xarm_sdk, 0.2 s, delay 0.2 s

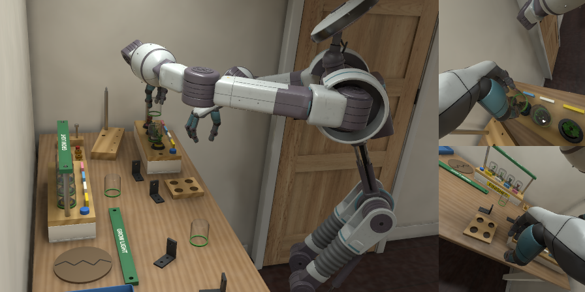R 547 -8 1034, -1 0 -100, 92 38 -1, 42, tips 21 27 153, 33 89 155, 9 89 154. L 790 -185 1089, -1 0 -100, 32 95 -1, 50, tips 21 -23 153, 33 -93 154, 9 -93 154. Base. Camera 326 1684 1732, 8 -92 -39, -99 -13 9
right.set_servo_cartesian([546.6, -8.1, 1033.8, -179.6, -0.1, 112.5])
right.set_gripper_position(297)
right.move_thumb(21.4, 27.1, 153.3)
right.move_index(33.4, 89.4, 154.7)
right.move_middle(9.2, 89.0, 154.4)
left.set_servo_cartesian([789.7, -184.7, 1089.1, -179.6, -0.4, 161.6])
left.set_gripper_position(355)
left.move_thumb(21.4, -23.1, 152.9)
left.move_index(33.2, -93.5, 154.3)
left.move_middle(9.2, -92.9, 153.7)
base.move(0.0, 0.0, 0.0)

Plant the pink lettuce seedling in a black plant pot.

right.set_servo_cartesian([546.2, -7.9, 1033.5, -179.7, -0.2, 112.5])
right.set_gripper_position(303)
right.move_thumb(21.5, 26.3, 153.3)
right.move_index(33.4, 89.5, 154.7)
right.move_middle(9.2, 89.0, 154.3)
left.set_servo_cartesian([797.0, -200.8, 1063.6, -180.0, -0.2, 158.6])
left.set_gripper_position(250)
left.move_thumb(22.4, -32.4, 151.4)
left.move_index(32.6, -87.9, 153.6)
left.move_middle(9.2, -88.7, 152.8)
base.move(-0.1, -0.2, 0.0)
